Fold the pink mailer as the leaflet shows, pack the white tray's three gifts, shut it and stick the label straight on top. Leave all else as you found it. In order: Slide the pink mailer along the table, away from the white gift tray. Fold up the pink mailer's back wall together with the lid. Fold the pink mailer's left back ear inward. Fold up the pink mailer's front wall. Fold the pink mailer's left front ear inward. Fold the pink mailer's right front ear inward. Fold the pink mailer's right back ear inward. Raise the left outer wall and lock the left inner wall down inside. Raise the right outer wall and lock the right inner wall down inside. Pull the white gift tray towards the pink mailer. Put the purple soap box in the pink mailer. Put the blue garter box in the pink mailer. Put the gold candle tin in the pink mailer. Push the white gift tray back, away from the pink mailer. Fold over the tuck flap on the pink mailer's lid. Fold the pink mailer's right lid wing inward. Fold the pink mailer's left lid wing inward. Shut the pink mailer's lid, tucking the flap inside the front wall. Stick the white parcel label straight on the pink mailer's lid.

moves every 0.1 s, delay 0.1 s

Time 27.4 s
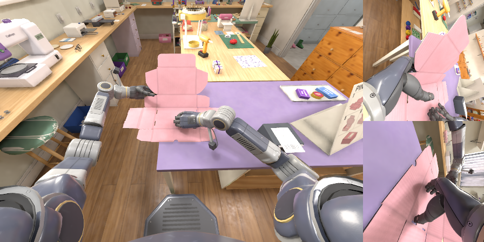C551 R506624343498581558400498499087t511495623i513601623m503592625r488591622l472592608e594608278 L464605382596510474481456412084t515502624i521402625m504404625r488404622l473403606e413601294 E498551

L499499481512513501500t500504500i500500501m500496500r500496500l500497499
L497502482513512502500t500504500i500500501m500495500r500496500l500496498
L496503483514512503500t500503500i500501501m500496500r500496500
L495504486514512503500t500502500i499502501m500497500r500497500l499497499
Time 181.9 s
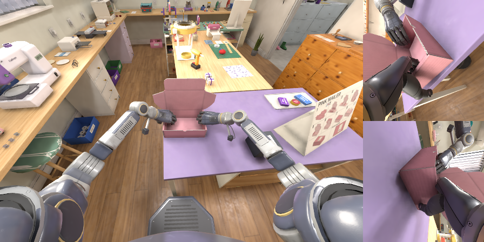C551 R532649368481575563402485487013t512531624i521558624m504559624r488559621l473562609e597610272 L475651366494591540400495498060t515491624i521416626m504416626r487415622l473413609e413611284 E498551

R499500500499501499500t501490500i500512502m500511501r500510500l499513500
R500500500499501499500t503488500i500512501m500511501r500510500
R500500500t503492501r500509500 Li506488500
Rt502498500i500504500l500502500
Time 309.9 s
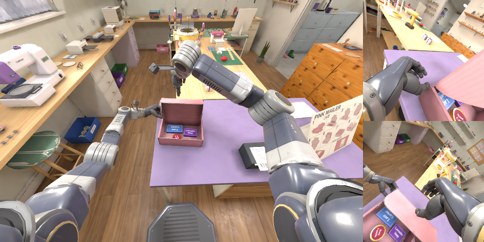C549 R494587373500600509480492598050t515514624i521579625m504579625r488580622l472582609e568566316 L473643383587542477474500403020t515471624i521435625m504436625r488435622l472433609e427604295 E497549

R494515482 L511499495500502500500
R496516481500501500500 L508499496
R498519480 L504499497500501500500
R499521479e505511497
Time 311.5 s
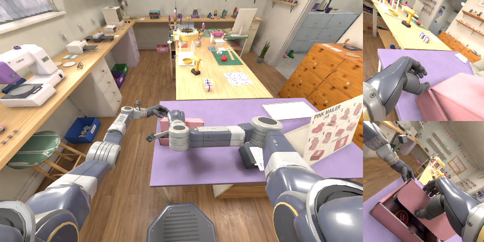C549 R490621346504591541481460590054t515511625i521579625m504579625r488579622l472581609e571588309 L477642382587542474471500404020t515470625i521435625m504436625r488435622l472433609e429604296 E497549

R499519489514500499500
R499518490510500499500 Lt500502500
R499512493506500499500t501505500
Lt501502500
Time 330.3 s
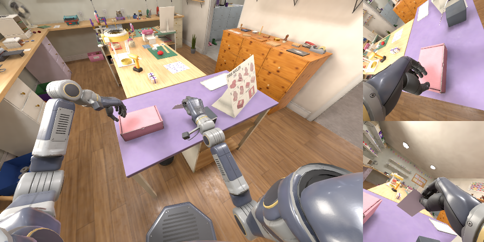C549 R502605367463553576484415551000t516547622i520556625m503554625r488546619l473552609e559634252 L422611352498600495447495415021t515471624i521435626m504435626r488434622l472433609e395601270 E490549

R466499501498501501500e494499521 L499499508498498502500t500499500
R462498501499502501500e495497527 L499499509498498502500t500498500i500502500m500502500r500502500l500502500
R456498502499503501500 L498499511497498501500t500496499i500503499m500502499
R452497503498503501500 L498498512496498502500t500498500i500502500m500502500r500502500l501502500
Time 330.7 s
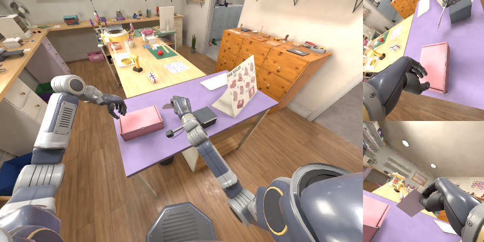C549 R486605369464554576486417553000t516546622i520555625m507554625r488546619l473552609e556633261 L421611356496600491449490414018t515469624i521437626m504437625r488436622l472435609e395597274 E490549

R449497502497502501500 L498499512496498502500t500497499i500503499
R448498502498502501500 L498499513497498502500t499500500i500501500l500501500
R448498502498502501500 L498498513497498502500t500497499i500502499m500501499r500501500l500501500
R449497501498502502500 L497498512497498503500t500501501i500500501m500502500r500501500
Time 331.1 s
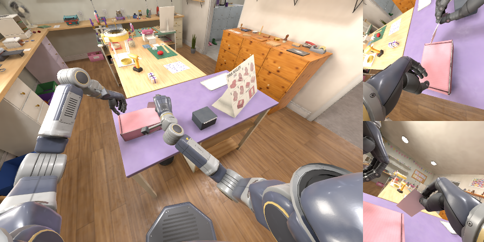C549 R464605371467557575489419557000t516546622i520555625m507554625r488546619l473552609e548629277 L420611362493599485452484414013t515467624i521440625m504438625r488438622l472436609e397591280 E490549

R450498501497502501500 L498499512497498503500t500496499i500502500m500502500r500502500l500502500
R451499502497502501500 L498499512496498502500t501486496i499507498m500504499
R467498501498502501500e474482517 L499499508t500498500i500502500m500501500
L501499502500499501500t501494498i500504499m500502499
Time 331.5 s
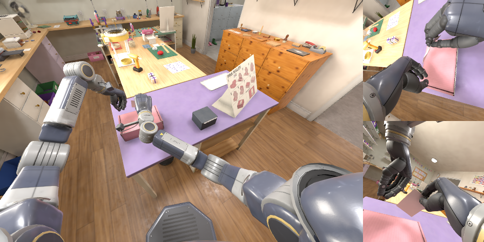C549 R442604372468559574493421561000t516546622i520555625m507554625r488546619l473552609e533620289 L418611367491597479455477413001t516458622i521444624m504441625r488440622l472438609e400585286 E490549

Lt499508502i500496501m500499500
R503499499 L502498498i500497501m500499501
Rt501528484m498486492 Lm500499501
hold
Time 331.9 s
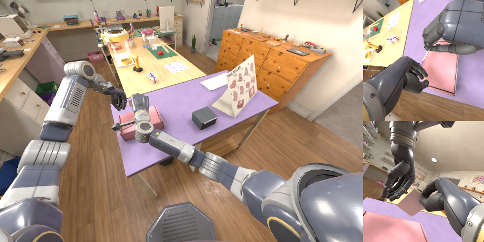C549 R441604372468560574493421561000t516546622i520555625m507554625r488546619l473552609e530619291 L418610368490597479456477413009t515464624i521441625m504441625r488440622l472438609e400585287 E490549

Lt500501501
hold
R503500499t501528484i499475486m502488493 L503499499
hold
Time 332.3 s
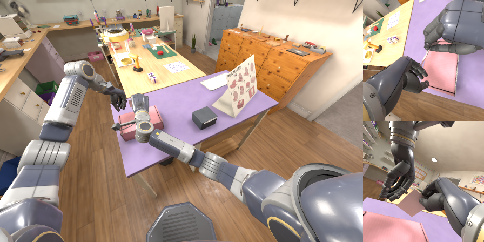C549 R441604372468560574493421561000t516546622i520555625m503553625r488546619l473552609e530618291 L418611368490597479456477413011t515466625i521441626m504441625r488440622l472438609e400585287 E490549

hold
hold
R501507500t500528484i498476487 L511506512
R501516500 L520512523500501500500
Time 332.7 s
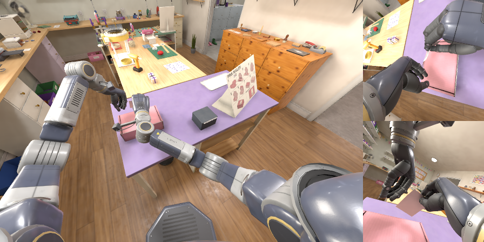C549 R441605372468560574493421561000t516546622i521555625m503553625r488546619l473552609e531619291 L419611368490597479456477413011t515466625i521441626m504441625r488440622l472438609e400585287 E490549

R502520500 L520511521
R503520499 L513507513
R501518496t500527485i498478488m502489494 L507503505
R500517494
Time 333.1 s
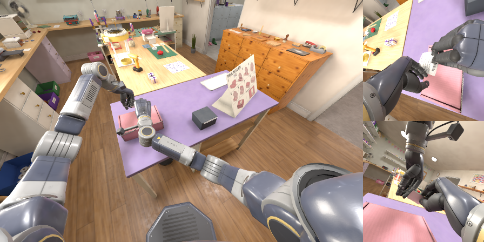C549 R442613372469560574493421561000t515544623i521554624m503553624r488546619l473552609e532620289 L425616376490597479456476413010t515466625i521442625m504441625r488440622l472438609e407583292 E490549

R501515493t502531482i498478488m502488493
R502514493500500500500i497479489 Li501498500
R502512494
R503511495m498487493
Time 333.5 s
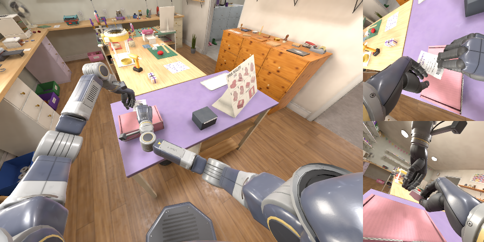C549 R443620370469560574493421561000t514543623i521553624m507554624r488546619l473552609e533622287 L426616377490597479455477413010t515466625i521441625m504441625r488440622l472438609e407583293 E490549

R503511495t504532482 Li499500500
R503510495 Li500501500
R503510495m502488493 Li500501500
R502510496t507532481i498484493m503492497l500499500
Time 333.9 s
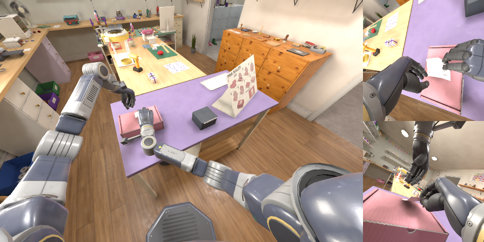C549 R443626368469560574493421561000t513547622i522551623m502550623r488546619l473552609e535624284 L426616377490597479455477413011t515466625i521441625m504441625r488440622l472438609e407583293 E490549

R502506497t507530482i498484492 L501499499
Ri498483491
Ri498482490m500491495
Rt505529482
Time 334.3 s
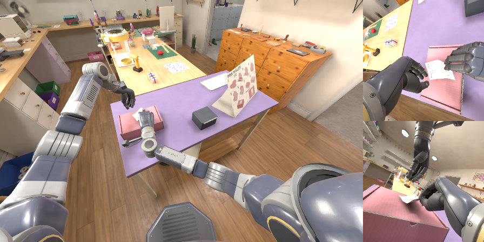C549 R444628367469560574493421561000t514547622i521553624m504551624r488546619l473552609e535624284 L426616377490597479455477413010t515466625i521441625m504441625r488440622l472438609e407583293 E490549

hold
hold
R500496500500504500500i499481491m502493496
R500493499500507500500
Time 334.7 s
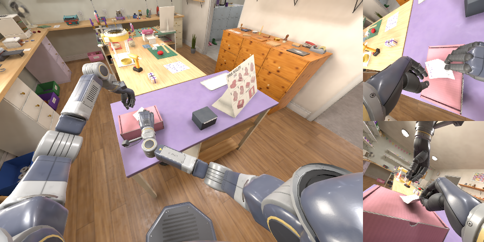C549 R444627368469560574494421561000t513548622i520553624m502551624r488546619l473552609e535624284 L426616377490597479455477413010t515466625i521441625m504441625r488440622l472438609e407583293 E490549

R500493499501508500500
R500496499501509500500
R500499499500509500500
R500501499500508500500
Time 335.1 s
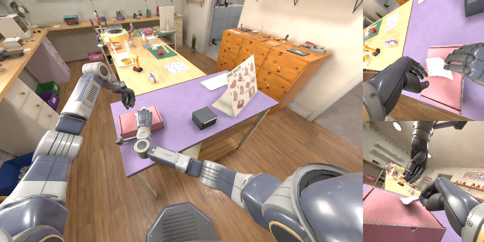C549 R444625368479559578501421561000t513548622i521552624m503551624r488546619l473552609e530622285 L426616377490597479455477413010t515466625i521441625m504441625r488440622l472438609e407583293 E490549

R500504499500508500500
R500505499500508500500
R500503499500505500500
R501500499500502500500t507528483m502492496
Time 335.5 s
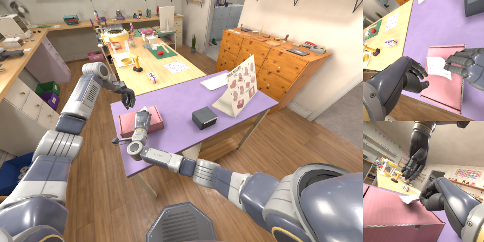C549 R443627368489559580509421560000t513548622i521552624m503551624r488546619l473552609e523619286 L426616377490597479455477413010t515466625i521441625m504441625r488440622l472438609e407583293 E490549

hold
hold
hold
hold
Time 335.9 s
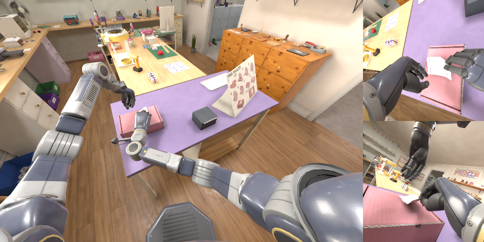C549 R444627368489559580509421560000t513548622i521552624m503551624r488546619l473552609e522619286 L426616377490597479455477413010t515466625i521441625m504441625r488440622l472438609e407583293 E490549

L515512504
L528525509e516505508
L529529509e516505507
L522525507
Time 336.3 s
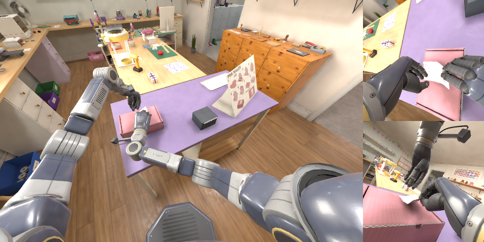C549 R444627368489559580509421560000t513548622i521552624m503551624r488546619l473552609e522619286 L434623379490597479455477414010t515466625i521441625m504441625r488440622l472438609e411584294 E490549

L513520503
L505516500
L501513499
L501512499
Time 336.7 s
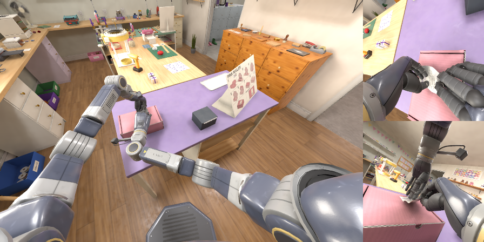C549 R444628368489559580509421560000t513548622i521552624m503551624r488546619l473552609e522619286 L438632381490597479456477413009t515466625i521443625m504441625r488440622l472438609e415587295 E490549

Rt507529482i498480489 L501509498
Rt507531480i498478488m502492495r501499500 Li500494502
Rm502492496l500499500 Li500493502m500498501
Rt507531481i498477488r500499500 Li500492503
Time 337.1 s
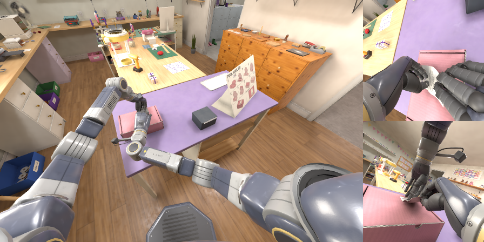C549 R444628368489559580509421560000t515548622i521553624m504551624r488545619l473552609e522619286 L438633382490598480455478413007t515466625i521446624m504443624r488440622l472438609e415588295 E490549

Rm500490495 Li500490503m500497502
hold
Rt506532481i497475487r500499500 Li501488504m500496502
L499505498499502500500i501487504
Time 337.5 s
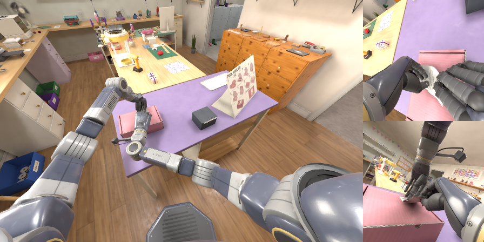C549 R444628368489559580509421560000t514548622i521554625m503550624r488545619l473551609e522619286 L438633382491598480455478413007t515466625i521446624m504442625r488440622l472438609e415588295 E490549

L499505498499504500500
Rt507532480i497474486m502492496r500499500l500498500 L499505498499505501500i501486503m499496501
L499505498499506501500i501486503
L499506498499506500500i500485503
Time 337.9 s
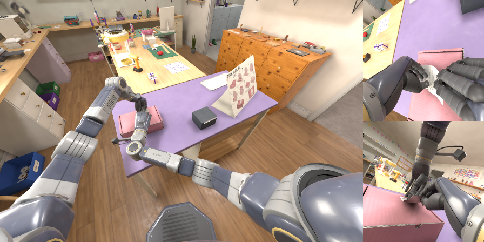C549 R444628368489559580509421560000t515549622i522554625m504549624r488544619l473550609e522619286 L438633382489597480450477416009t515466625i521444625m504440625r488440622l472438609e415588296 E490549

Ri497472485m501491495r500499500 L500505499500505500500
L500505498i500486503m500498501
Li501485503
Rt503531481m499489494
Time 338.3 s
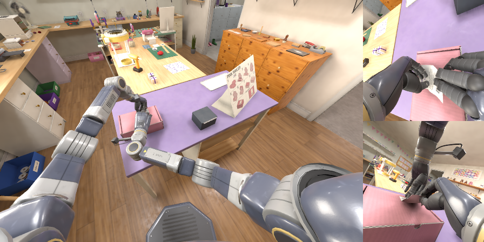C549 R444627368490559580510421560000t517548622i522555626m506549624r488543619l473549609e522619286 L437633382489598481445478419010t515466625i521442625m503439626r488440622l472438609e415587296 E490549

Li501485503m501499501
Rt502524486i497478489m499492495 L500505499
R499499499t502509496i499493497m501498499 Li500485504m500500501
R500498500t502500500i501501500m503502501 Li500485503
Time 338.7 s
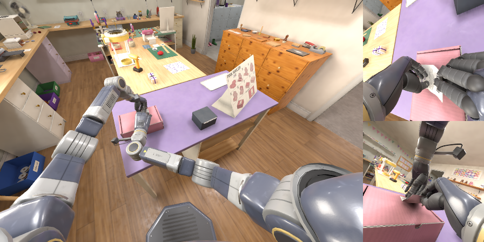C549 R444628368489559580509421560000t515548622i522555626m504547623r488542619l473549609e522619286 L437633382489598481445478419011t515466625i521441625m504439626r488440622l472438609e415587296 E490549

R500497501t502498500i501502500m503503501r500502500l500502500 Li500485503m499500500
R500496501t501500500i500499500r500501500l500501500 Lm500500499
R499496501t499498500i499499500m501503501r500502500l500502500 Lm500501499
R500496501t498495500i499502499m501507501r499505500l500505500 Lt502500500
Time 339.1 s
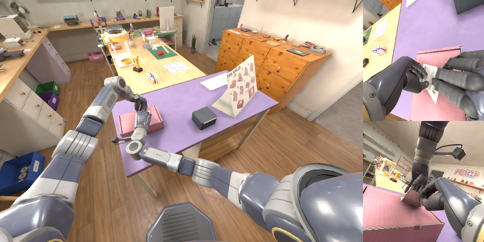C549 R444627369489560580509421560000t518547623i523558627m506548623r488544619l473550609e522619286 L437633382488598481445478419012t513465624i521438626m504440625r488440622l472438609e416587296 E490549

R500496501t497483501i500511499m501516502r499518502l499516500 Li501489502
R500496501t497488501i499504499m500512502r499512502l500506500 Li501490502
R501497501t497480501i499508500m499517501r500514501l500509500 Li501491502
R502498502t498486500i499501500m497506500r500508501l500507500
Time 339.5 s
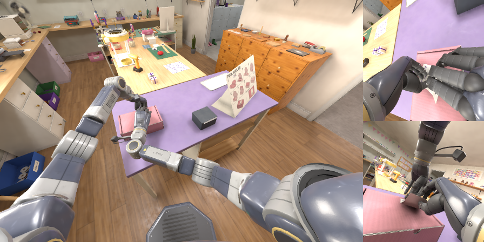C549 R443625369489559580509421560015t515534623i522565626m507561625r487558621l473560609e522619287 L437633382489598481445478419012t515465624i521438626m504440625r488440622l472438609e416587296 E490549

R502497502t499483500i500504500m498506500r500511501l499511500 Li501492502
R501497502t500489500l500508500 Li501493502
Ri500502500
Rt501498500 Li500494501
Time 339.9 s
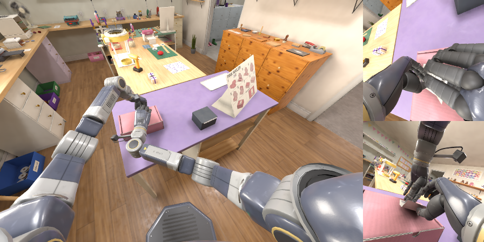C549 R444624370489559580509421560039t513515624i521569626m504569625r487570622l473572609e522618287 L438633382489598482445478419011t515465624i521438626m504440625r488440622l472438609e416587296 E490549

Rt502502500
Rt502504501 Li500494501
Rt502505501 Li501495501
R501500499t502505501
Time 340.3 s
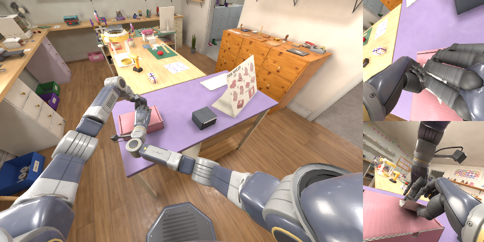C549 R444625370489559580509421560037t514518624i521569626m504569625r487570622l473572609e522618287 L438633382489598482445478419011t515465624i521439626m504440625r488440622l472438609e415587296 E490549

R502500497t502505500
R503501494t502504500 Li500496501
R504501492t501504500
R504501493
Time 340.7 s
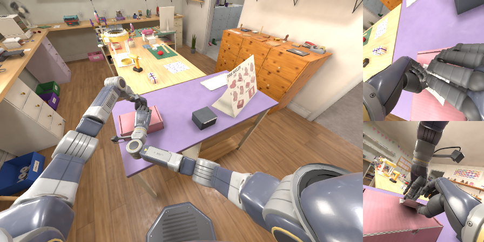C549 R444625368489559580509421560031t516523624i521569626m504569625r487570622l473572609e523619286 L438633382489598482445478419011t515465624i521439626m504440625r488440622l472438609e416587296 E490549

Li500496501
R501499497t499502500
R501498498
Rt498501499 Li501496502
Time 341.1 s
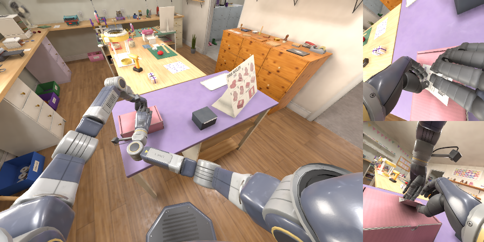C549 R445626367489559580509421560030t516525625i521569626m504569625r487570622l473572609e524620285 L438633381489598481445478419010t515465624i521440625m504440625r488440622l472438609e416587296 E490549

Rt498501499
hold
Rt500499500 Li500495501
hold
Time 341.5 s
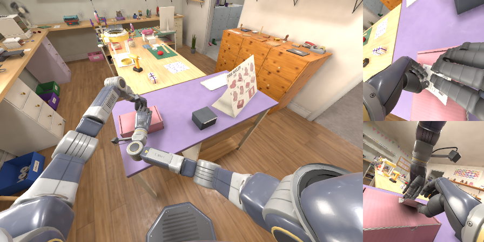C549 R445625367489559580509421560029t515526624i521569626m504569625r487570622l473572609e524620285 L438633382489598482446478419010t515465624i521441626m504440625r488440622l472438609e416587296 E490549

R502500501 L500504497499497501500
R503500501 L500504498499494501500
R503500501 L500504498499493500500
R503499501 L499504498499493500500
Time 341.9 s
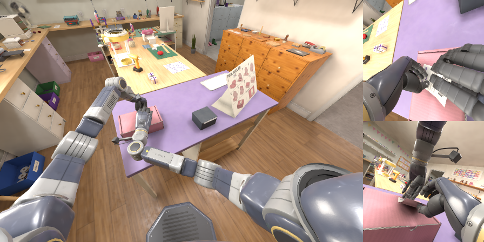C549 R446625367489559580509421560029t515525624i521569626m504569625r487570622l473572609e524620285 L438633382489598481450478416010t515465624i521441626m504440625r488440622l472438609e415588296 E490549

R503499501 L499503498499492501500
R504500501 L499503498499492501500i500495501
R504500501 L499503499499492501500
R503500501 L499503499499493501500
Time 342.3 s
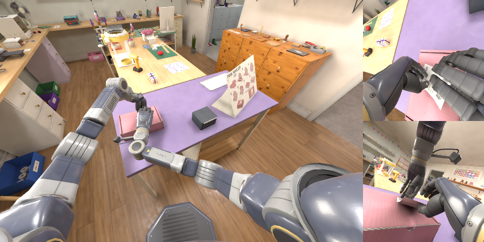C549 R447625368489559580509421560029t515525624i521569626m504569625r487570622l473572609e525621285 L438633382492597479460478411010t515465624i521441625m504440625r488440622l472438609e415589295 E490549

L499503499500496501500
L499503498500498500500
Li501494501
hold
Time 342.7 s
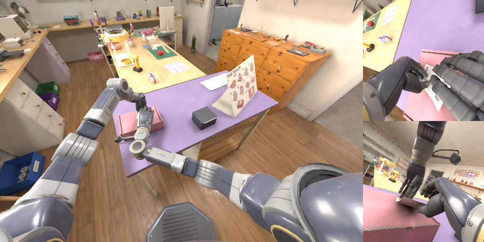C549 R447625368489559580509421560029t515525624i521569626m504569625r487570622l473572609e526621285 L438634382493597479465478409009t515465624i521441625m504441625r488440622l472438609e415589295 E490549

L499502498
R500501499502498500500 L498495498i500494502
R499503499504496501500 L497489496
R497503499504497501500 L494487494i500498501
R496501499503498501500 L490489491500502500500i500504499
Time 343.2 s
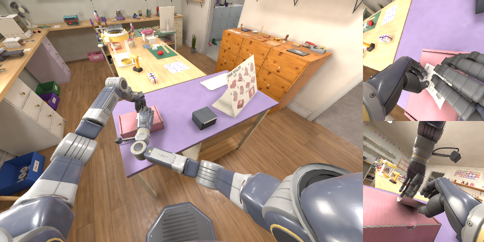C549 R447626368486557581508419558029t515525624i521569626m504569625r487570622l473572609e527622285 L437632381493597478465477409012t516465624i521436626m504441625r488440622l472438609e414589294 E490549

R496499499 L487494488500503500500i500505499
R496499500 L485498486500503500500
R496499500 L484500486500503500500e487504490
R496499500i500499500r500499500l500499500 L485500486500503500500t499500500e487502491
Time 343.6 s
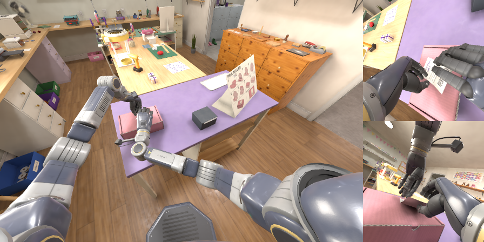C549 R445626368484555582507418556029t515525624i521569626m504569625r487570622l473572609e526621285 L431629376492597479462477410010t516465624i521440626m504441625r488440622l472438609e409590291 E490549

R497499500t500504499i500497499m500499499 L488502489
R498498500t500502500i500496500m500497500r500496500l500497500 L492506491500501500500
R500499499t501507499i500496499m500498500l500497500 L495510494499501500500
R501499498t502517496i499491498m500496499r500495500l500495500 L499512497
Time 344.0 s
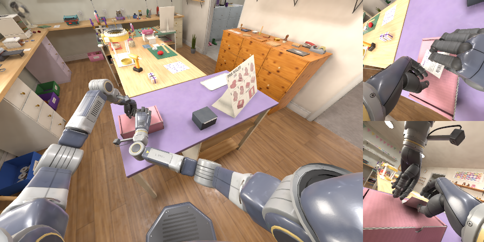C549 R443626369485555582507418556025t515527624i521566625m504568625r487568622l473571609e524620286 L425631372491597479459478412010t515465624i521440626m504441625r488440622l472438609e405593286 E490549

R501500498t500502500i500498500m500496500 L501508499
R501501498t500502500i500498500m500498500r500496500l500495500
R501501497t501512496i500493498m500495499
R500501497t499499502i500498501m500496501r500496500l500496500
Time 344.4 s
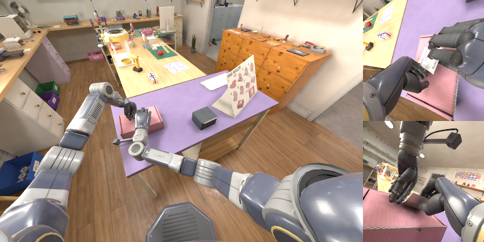C549 R443627368485555582507418556014t516534623i521562625m504564625r487563622l473565609e524620286 L425634372491597479458477412009t515465624i521442625m504441625r488440622l472438609e405594286 E490549

R500501498t499497502
R501502498t499495503i500500502m500497501r500496500l500496500 Li499499500
Rt500507498i500496499m500497499 Li499498500
R501501498t502522491i499488495m500493497r500495500l500495500
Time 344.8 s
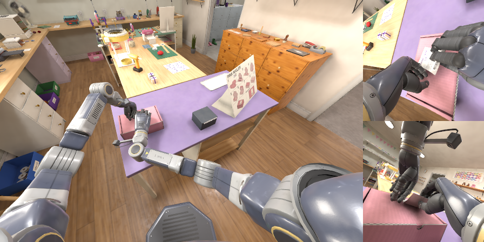C549 R443628368485555582507418556009t515536624i521559626m504560626r487559622l473561609e524620286 L425634372491597479458477412009t515465624i521442625m504441625r488440622l472438609e405594286 E490549

R501501498t500502501i500495500m500495500r500494500l500495500 Li500498501
R501501498t500495502i500503501m500501500r500496499
Rt501510496i500495498m500497498
Rt504528485i499486493m500493496 Li501498501
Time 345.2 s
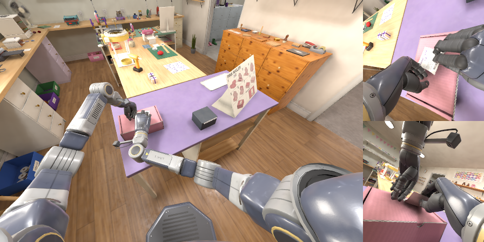C549 R443628367485555582507418556000t515540624i521555625m504557626r487553622l473555609e524620285 L425634372491597479458477412010t515465624i520441625m504441625r488440622l472438609e405594286 E490549

Ri499486493m500492496
Rt503522489i499487494m500491497r500499500l500499500
Rt504523488i500485493m501490496
Rt504524487i500484493 Li500497501
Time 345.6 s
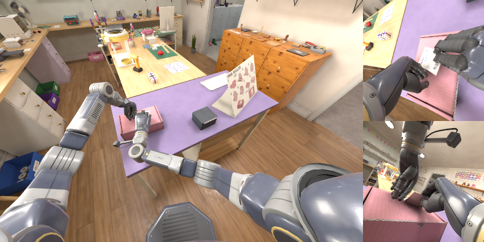C549 R443628367485555582507418556000t515545622i519554624m504555624r487552621l473554609e524620285 L425634372491597479459477412009t515465624i521442625m504441625r488440622l472438609e405594286 E490549

Rt504525486i500483492l500499500
Rm500491496
Rt505525487i502482492 Li500496500
Rt505522489i503483493m500493497
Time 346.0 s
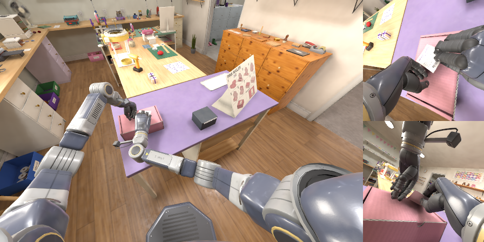C549 R443628367485555582507418556000t514545621i516554624m505555624r487552621l473553609e524620285 L425634372491597479459477412009t515465624i521442625m504441625r488440622l472438609e405594286 E490549

Rt504520490i502484493
R501495500500498500500 Li501497501
R501491502500497500500
R501490503500496500500
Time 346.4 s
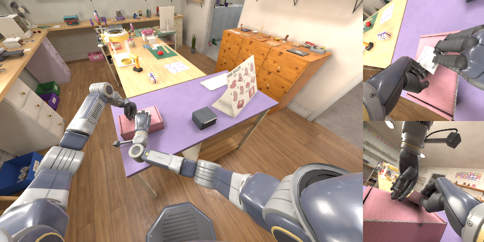C549 R443628367484555582506418556000t516545622i524554625m504555625r487552621l473553609e525620286 L425634372491597479458477412010t515465624i521441625m504441625r488440622l472438609e405594286 E490549

R501490503500496500500i494486494m500491495
R501489502500496500500
R501490502500497500500 Li500497502
R501494501500498500500i500484492
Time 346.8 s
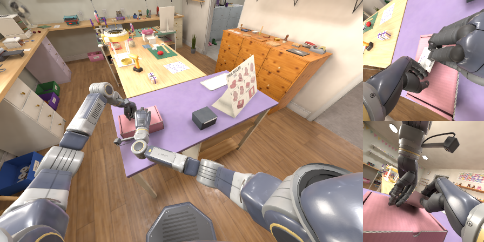C549 R442623369479555581503418557000t514545621i520554625m504555625r487552621l473553609e527621286 L425634372491597479459477412010t515465624i521441625m504441625r488440622l472438609e405594286 E490549

Rt506520491i501482492m501490496r500498500l500499500
R501499499 Li500496501
hold
L501500498
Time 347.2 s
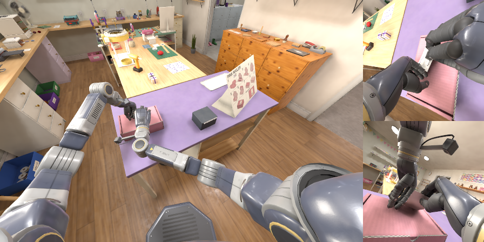C549 R442622369478555580502418557000t515545622i522554625m503555625r487550621l473552609e528621286 L425634372491597479459477412009t515465624i521441626m504441625r488440622l472438609e405594286 E490549

R502497500500498501500 L498494500
R503495501500496501500 L496486502
R503494502500495500500 L497481503i500500499
R503494501500494500500 L498481503i500502499
